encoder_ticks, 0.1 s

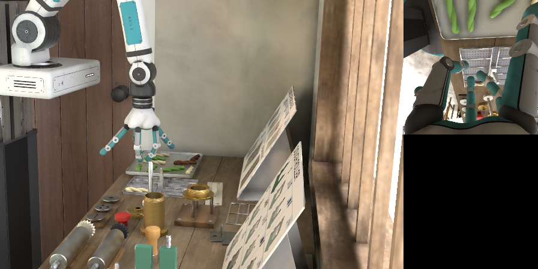R joints -5 31 138 -2 11 54, 391 27 901, 0 -1 -100, 68 -73 1, 24, tips 0 -20 146, 111 -36 131, 12 16 147, -12 16 147, -111 -36 131. Torso joints 794. Base. Camera 1112 -1691 1423, -29 93 -24, 95 30 2
1993,2405,3616,2025,2171,2658,24,0,-20,146,111,-36,131,12,16,147,-12,16,147,-111,-36,131,794,0,0,2048

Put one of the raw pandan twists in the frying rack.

1919,2403,3628,2053,2160,2534,24,0,-20,146,113,-37,129,12,16,147,-11,16,147,-113,-37,129,794,0,0,2048
